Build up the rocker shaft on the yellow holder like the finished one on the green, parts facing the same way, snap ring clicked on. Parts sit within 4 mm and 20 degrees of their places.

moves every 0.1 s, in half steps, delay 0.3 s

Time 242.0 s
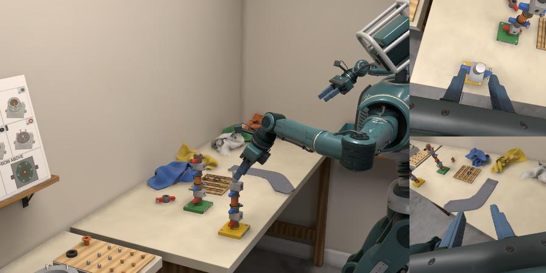C517 R625620778421558480476500597043e742590774 L527645622455587522544500590039e598604551

L500438500
L500458500
L500478500
hold
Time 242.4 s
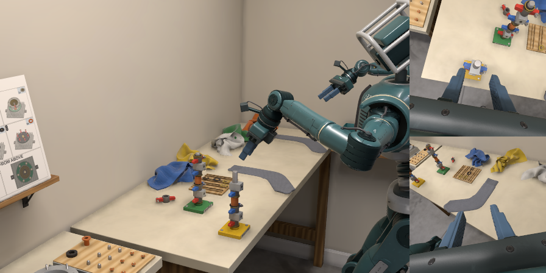C517 R625620778421558480476500597043e742590774 L530628621455586523544500590042e597603552

hold
hold
B502502496
B509507484
B518513468
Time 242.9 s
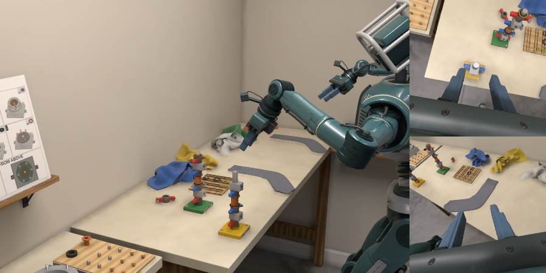C517 R625620778421558480476500597043e742590774 L530624621455587522544500590042e596602552

B527519452
B534523440
B538526432
B539527429
